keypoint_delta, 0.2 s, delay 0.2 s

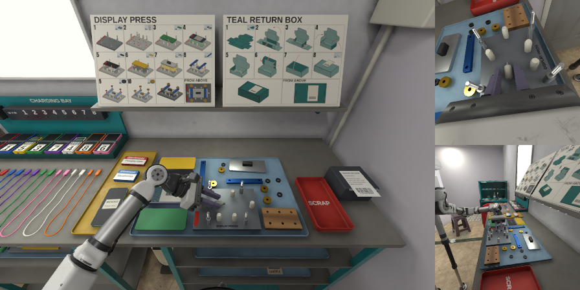R -3 525 355, 83 56 -1, -1 0 -100, 27. Base. Head 0 38. Camera 562, 0 62 79, 100 0 0

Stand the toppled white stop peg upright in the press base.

R500502500500500480500500518 B500500500
